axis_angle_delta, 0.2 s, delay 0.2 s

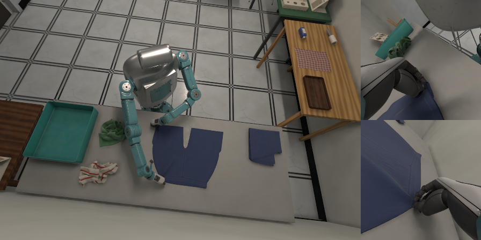R 688 -394 816, 6 2 -100, 92 40 6, 0, tips 17 42 123, 28 55 125, 3 59 125. L 296 -171 814, 0 0 -100, 60 80 0, 0, tips 12 -44 121, 20 -54 124, 4 -56 125. Base. Camera 788 -386 2195, -27 28 -92, 60 79 6

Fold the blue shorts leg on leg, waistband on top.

right position: -0.1 0.1 0.9; rotation: -0.23 0.78 -0.58 1.1; thumb: 0.1 2.7 -1.3; index: -0.8 -1.7 -0.8; middle: 0.1 -1.0 -0.5
left position: 0.3 0.2 2.6; rotation: 0.99 0.02 -0.17 0.1; thumb: 0.7 -2.2 -1.1; index: 0.0 1.8 -0.8; middle: 0.1 1.0 -0.5
base: 0.0 0.0 0.0
